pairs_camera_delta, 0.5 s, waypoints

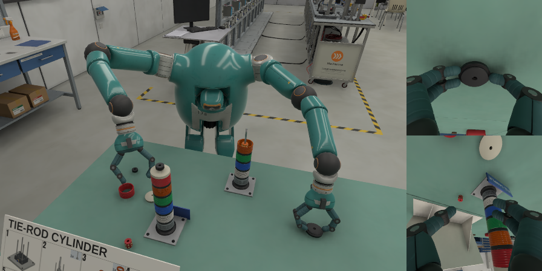R -218 136 876, 18 98 11, 93 -20 29, 64, tips 0 -41 141, 12 40 142, -12 40 142. L 364 310 888, -5 95 29, 99 10 -14, 46, tips 0 33 131, 12 -30 131, -12 -30 130. Base. Camera 746, 1 -84 -54

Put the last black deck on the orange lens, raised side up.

R: position x=-56 y=+97 z=-57 rotation rx=-1.0 ry=+17.5 rz=+9.4 grip=+1 thumb thumb_x=+0 thumb_y=+0 thumb_z=+1 index index_x=+0 index_y=+0 index_z=+0 middle middle_x=+0 middle_y=+0 middle_z=+0 | L: position x=-13 y=-58 z=-21 rotation rx=+0.4 ry=+5.3 rz=+3.6 grip=-15 thumb thumb_x=+0 thumb_y=-7 thumb_z=-3 index index_x=+0 index_y=+4 index_z=-1 middle middle_x=+0 middle_y=+7 middle_z=-3
